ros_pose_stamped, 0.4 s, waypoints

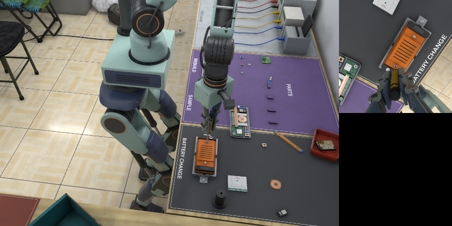R 265 -257 107, 0 1 -100, -68 -73 0, 13. Base. Camera 246 -943 856, -11 69 -72, 99 15 0
pose: {position: {x: 0.2654, y: -0.2565, z: 0.1073}, orientation: {x: -0.930, y: 0.368, z: 0.002, w: 0.003}}
gripper: {position: 0.0135}
base: {forward: 0.0000, left: 0.0000, turn_left: 0.000}

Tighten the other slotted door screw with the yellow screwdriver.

pose: {position: {x: 0.2652, y: -0.2583, z: 0.1155}, orientation: {x: -0.953, y: 0.303, z: 0.002, w: 0.002}}
gripper: {position: 0.0000}
base: {forward: 0.0001, left: 0.0001, turn_left: 0.000}
